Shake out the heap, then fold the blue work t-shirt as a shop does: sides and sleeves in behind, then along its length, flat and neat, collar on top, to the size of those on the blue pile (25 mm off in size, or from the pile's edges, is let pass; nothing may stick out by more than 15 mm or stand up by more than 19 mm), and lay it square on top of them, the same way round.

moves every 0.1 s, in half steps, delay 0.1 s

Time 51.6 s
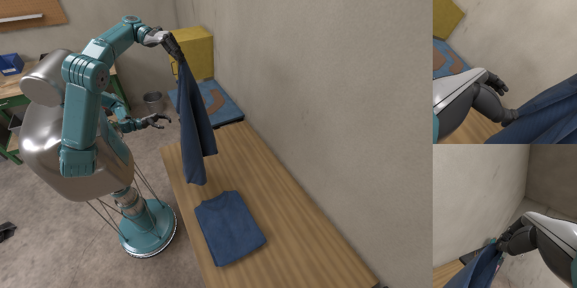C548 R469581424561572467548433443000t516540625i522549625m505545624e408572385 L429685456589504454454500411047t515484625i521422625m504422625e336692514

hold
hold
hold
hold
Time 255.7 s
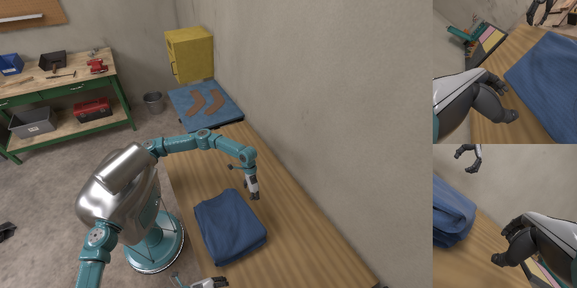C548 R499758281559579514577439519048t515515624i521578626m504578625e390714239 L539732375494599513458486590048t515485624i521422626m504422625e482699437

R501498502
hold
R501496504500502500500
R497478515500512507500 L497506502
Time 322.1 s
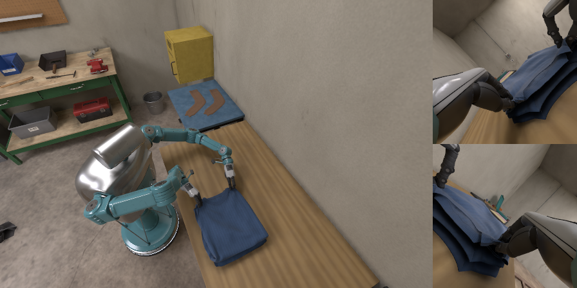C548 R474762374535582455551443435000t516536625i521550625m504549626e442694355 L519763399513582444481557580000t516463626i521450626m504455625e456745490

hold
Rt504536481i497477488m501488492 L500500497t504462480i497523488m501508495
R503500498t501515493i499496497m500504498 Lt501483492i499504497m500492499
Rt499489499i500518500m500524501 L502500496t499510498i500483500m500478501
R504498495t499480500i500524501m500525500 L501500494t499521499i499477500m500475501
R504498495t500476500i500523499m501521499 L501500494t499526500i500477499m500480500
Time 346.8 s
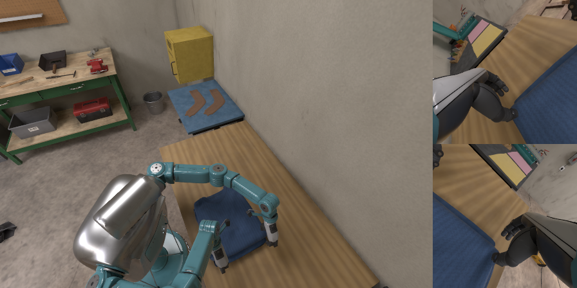C548 R502754305492598519539521410044t516517624i521576625m504576625e466680256 L556755328492598519462479590044t515483625i521423625m504424625e500713387

R504510492 L503510490
L500500500
hold
hold
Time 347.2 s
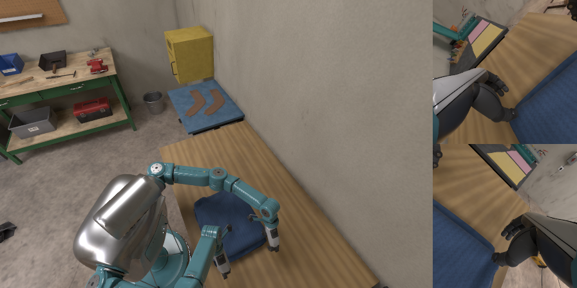C548 R503757302492598518538519410044t516517624i521576625m504576625e466682255 L558759325493598518462481590044t515483625i521423625m504424625e500715384

hold
hold
R500500503 L500498503
hold
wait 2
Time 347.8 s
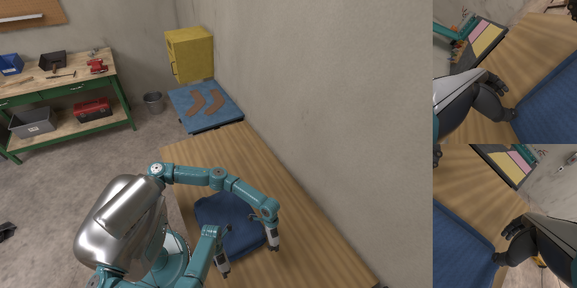C548 R503757302493598518538519410044t516517624i521576625m504576625e466682255 L558758325493598518462481590044t515483625i521423625m504424625e500714385

R500508500 L500508500
R500514500499500498500 L500514500
R500520500 L500518500
R500520500 L500516500499500498500
R500520500498500501500 L500516500e500504510
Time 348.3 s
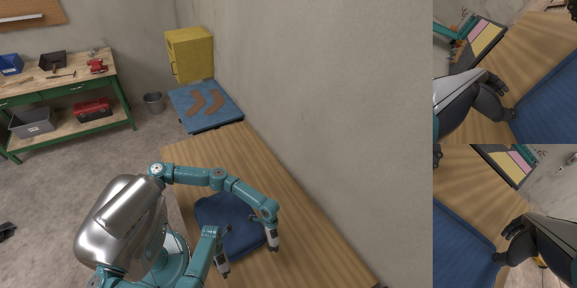C548 R503761302493598517538519410044t516517624i521576625m504576625e467684256 L558761325493598518462481590044t515483625i521423625m504424625e500716385

R500518500497500500500 L500516500497500500500e500502507
R500520500 L500516500
R497518500 L500516500
R500512500 L500512500
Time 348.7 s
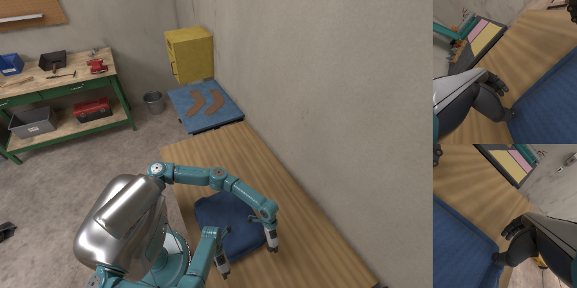C548 R503765302493598516538518409044t516517624i521576625m504576625e468686257 L558764325493598516462482591044t515483625i521423625m504424625e500717386

hold
R500500500
hold
Rt499500500
Rt499505500i500496500m500496500 L498500501t500493499i500504500m500505500
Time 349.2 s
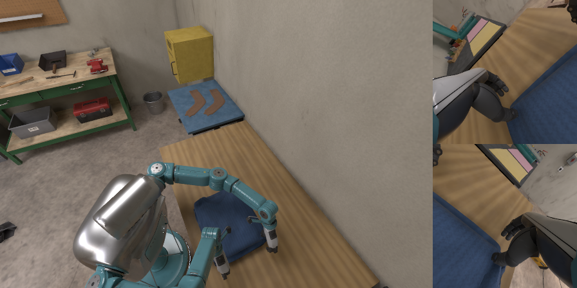C548 R503765302493598516538518409044t515517624i521576625m504576625e468686257 L558765325493598516462482591045t515483625i521423625m504424625e500718386

R498500504503500500500 L498500504503500500500t500493500
R498500507504500502500t500504500i500496500m500496500 L499500506506500501500i500504500m500505500
R498500507505500504500t500504500i500496500m500496500 L499500506507500502500t500496500i500504500m500505500
R498500504505500504500i500496500m500496500 L498500504505500504500t500495500m500505500
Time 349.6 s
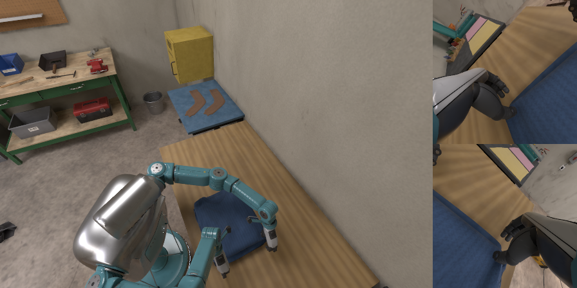C548 R503765303492598518538520410036t515522624i521572625m504572625e468686256 L557765326493598519462480590034t515477625i521428625m504429625e500717386

R498500504507500502500t500503500i500496500m500496500 L498500504505500504500i500504500m500505500
R498502504507500502500t500503500i500496500m500496500 L498500504504500502500t500495500i500504500m500505500
R498502504t500503500i500496500m500496500 L499500506506500501500t500495500m500505500
R498500504504500502500t500503500i500496500m500496500 L499500506507500502500t500495500i500504500m500505500
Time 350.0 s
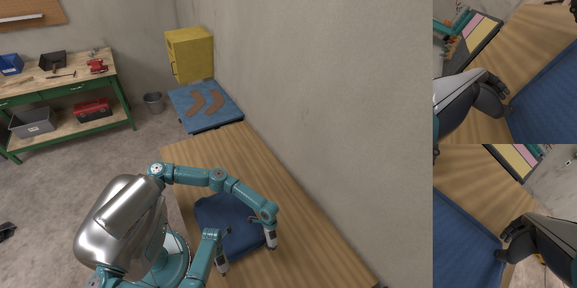C548 R502766304491597522538524411027t515526624i521567625m504567625e468687255 L557765327491597522462476589024t515473625i521433625m504435625e500716384

R498500504507500502500t500503500i500496500m500496500 L498500504505500504500t500495500m500505500
R498500504507500502500t500503500i500496500m500496500 L497500502505500504500t500495500i500504501m500505500
R498500504505500504500t500504500i500496500m500496500 L498500504506500501500t500495500i500504501m500505500
R498498504505500504500i500496500m500496500 L498500504506500501500t500494500i500505500m500505500
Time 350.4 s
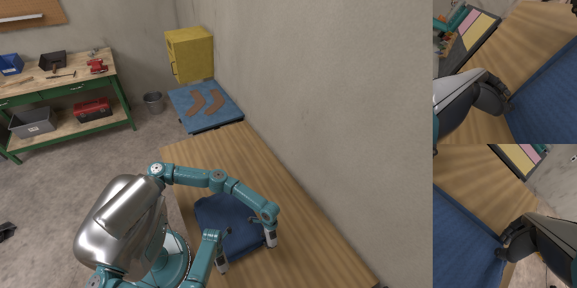C548 R502765305489596527537529412017t515530624i521561625m504562625e468688253 L556765328489596527463471588012t515467625i521437626m504442625e500715382

R500500503506500501500t500504500i500496500m500496500 L498500504505500504500t500494500i500507500m500505500
R500500503506500501500t500503500i500496500m500496500 L500500503505500504500t500494500i500507500m500505500
R500500503505500504500t500504500i500495500m500495500 L498500501506500501500t500493500i500506500m500506500
R500500503t500504500i500495500m500495500 L500500503504500502500t500492499i500507499m500506499
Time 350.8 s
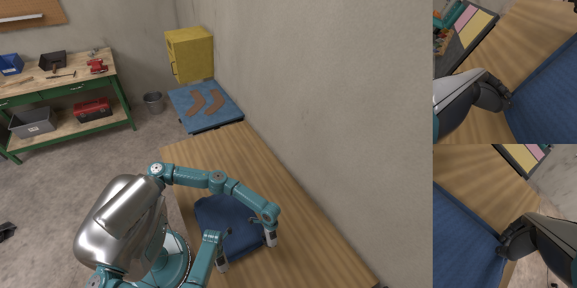C548 R501765306487594531537533413008t515534624i521557625m504557625e468688252 L556765329487594531463467587000t515461625i521445626m504448626e500714380

R498500501503500500500t500504500i500495500m500495500 Lt500492499i500507499m500506499
Rt500505500i500494500m500495500 Lt500494499i500506499
Rt500505500i500494499m500495500 Lt501492497i499506498m501503499
Rt500505500i500494499m500494500 Lt503475490i498517493m501508496
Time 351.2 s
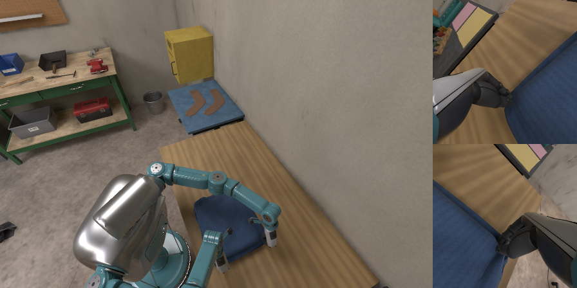C548 R501765306487594532537534413000t516537625i521552626m504552626e468688251 L556765330486594531464466587000t515457625i522448626m504452626e499714378

Rt499506499 Lt505462481i496525487m502513493
Rt500505499i500498499m500498499 Lt507459477i498529484m502514492
Rt501519493i499489495m500493496
Rt503533485i498480490m501488493
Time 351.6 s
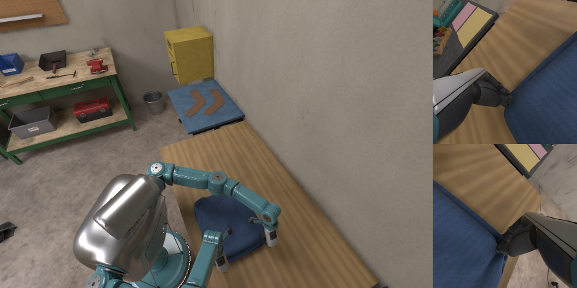C548 R501765306487594532537534413000t516537625i521549625m504549626e468688251 L556765330486594531464466587000t513452624i522450626m503454625e499714378

Rt505543476i496474485m502485491
Rt505542477
hold
hold
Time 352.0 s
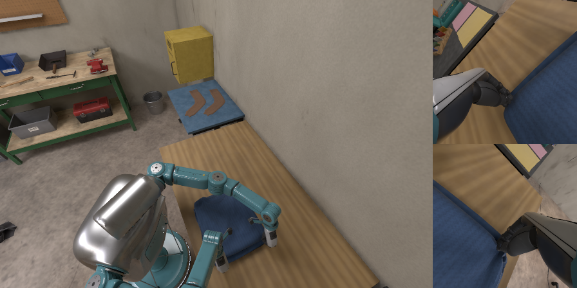C548 R501765306487594532537534414000t515541624i522548625m503547625e468688251 L556765330486594531463466587000t513452624i522450626m503454625e499714378

Ri496474485 L502496496499500498500t507463479i496527485m502512492
Rt505540478 L504492492t505475487i497517491m501504496
L503490490496500498500t502505499i500495499m499485501
Rm502486492 L504488492496500498500t502526501i500478500m499471503
L504488495496500498500t501530501i499477500m500476502
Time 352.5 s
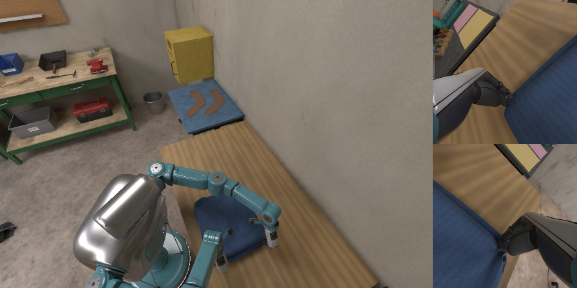C548 R501765306487594532537534414000t515541625i521549625m503547625e468688251 L557763328488595529463468587000t514453623i523445626m503447625e499713378

L502488493496500498500t500526501i499481500m502483499
L501490494496500498500
L502490496496500498500
L499488496493500498500
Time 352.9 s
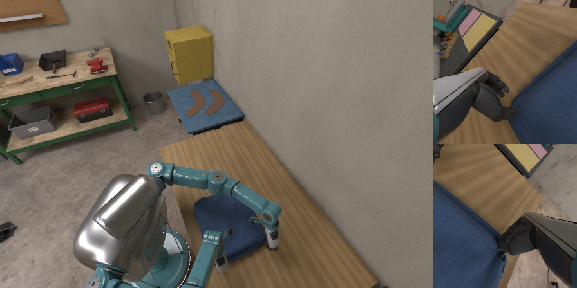C548 R501765306487594532537534413000t515541625i521549625m504547625e468688251 L557761327489596527463471588041t515481624i522425625m504425625e499713378

L495488494493500498500
L492490496493500498500
L492492496493500498500
L492496499493500498500
